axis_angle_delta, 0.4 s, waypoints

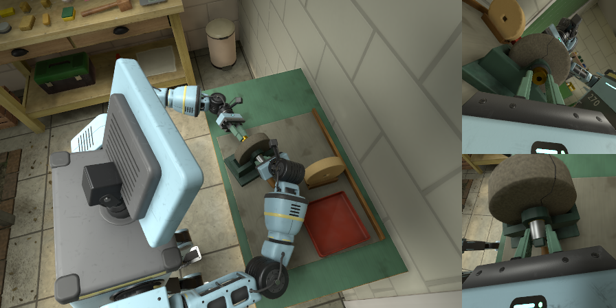R 509 140 975, -14 65 -74, 98 21 0, 27. L 482 262 979, 21 -98 0, -75 -16 64, 27. Base. Camera 289 -301 1922, 11 47 -87, 94 -33 -6

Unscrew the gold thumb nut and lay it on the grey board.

right position: 0.0 0.0 0.0; rotation: -0.39 -0.24 0.89 0.3; gripper: 0.0
left position: 0.1 0.0 0.1; rotation: -0.21 0.98 0.00 50.3; gripper: 2.2
base: 0.0 0.0 0.0
